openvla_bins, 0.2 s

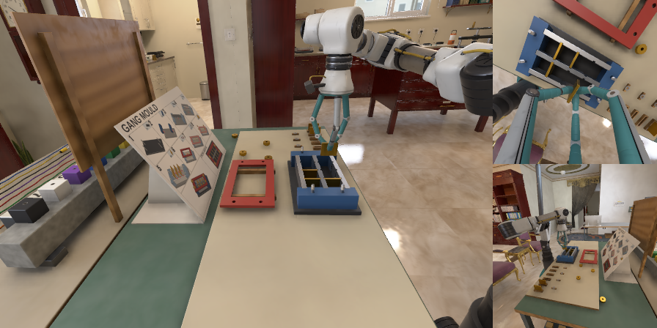R 233 -52 687, 5 88 46, 12 -47 88, 1, tips 0 -10 199, 5 4 198, -3 4 199. Base. Camera 417, -6 -88 -47

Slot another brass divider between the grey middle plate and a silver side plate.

126 140 123 125 128 128 16 128 128 128 128 128 128 128 128 128 128 128 128
